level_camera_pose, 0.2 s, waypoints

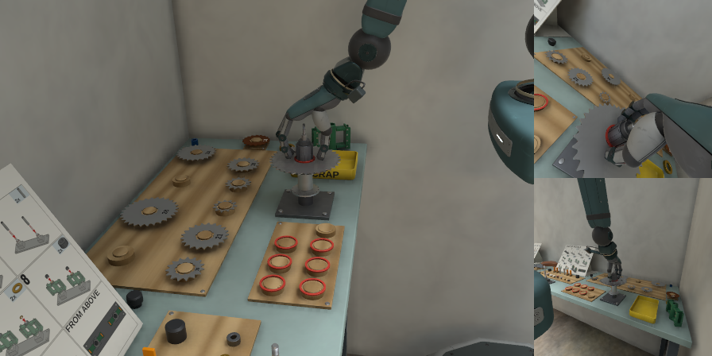R 54 416 963, -3 100 -2, -96 -2 29, 48, tips 16 16 124, 24 79 125, 6 79 126. Base. Camera 533, -2 44 90, 100 5 0
R514604491497600498404498529048t500500500i500500500m500500500 B500500500

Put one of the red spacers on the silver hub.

R514604491497600499404498529053t499495500m500501499
